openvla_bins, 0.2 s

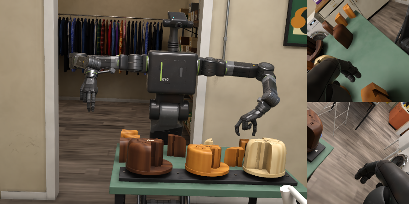R -295 23 1630, -5 98 20, 4 20 -98, 70, tips 15 4 125, 24 89 126, 7 89 125, -9 40 66, -22 39 60. L 493 167 1803, -5 98 19, 100 5 4, 66, tips 15 -6 125, 24 -87 126, 6 -88 125, -10 -40 66, -21 -39 60. Base. Camera 623, 5 -98 -20

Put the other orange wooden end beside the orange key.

128 128 128 128 128 128 185 128 128 128 128 128 128 128 128 128 128 128 128 128 128 128 128 130 129 128 128 128 177 128 128 128 128 128 128 128 128 128 128 128 128 128 128 128 128 128 128
